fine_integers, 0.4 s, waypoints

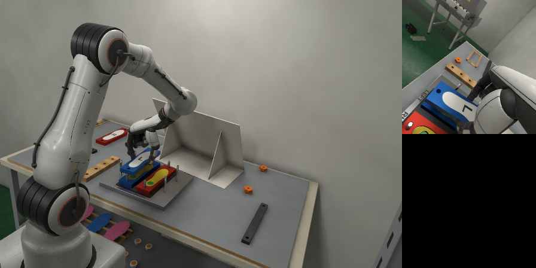R 537 92 111, 0 2 -100, -5 100 2, 31, tips 20 30 176, 21 103 178, 9 64 89, -14 61 80, -31 59 73. Base. Camera -344 -496 683, 85 34 -39, 42 -90 11
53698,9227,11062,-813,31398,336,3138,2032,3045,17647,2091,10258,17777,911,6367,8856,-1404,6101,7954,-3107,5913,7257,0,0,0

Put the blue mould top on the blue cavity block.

53552,9270,10725,-191,31443,340,1628,2330,7022,16460,2601,6554,16602,909,6369,8846,-1421,6135,7902,-3031,5867,7310,-10,4,1
